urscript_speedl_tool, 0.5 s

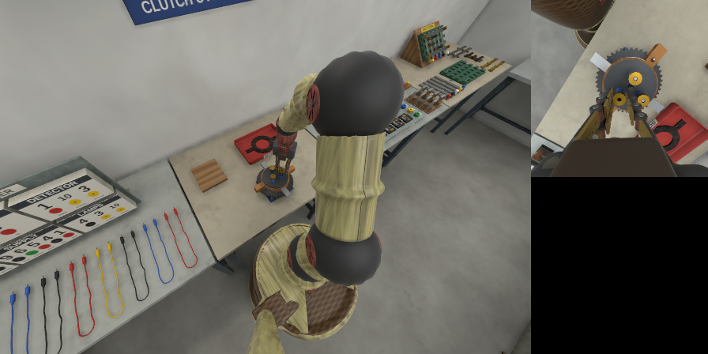R 79 724 496, 0 100 -1, -96 0 27, 25. Camera 880, 0 85 53, 100 0 0

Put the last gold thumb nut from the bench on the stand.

speedl(in_tool([0.001, -0.001, 0.009, 0.00, 0.00, 0.42]), a=5)
rq_move(226)
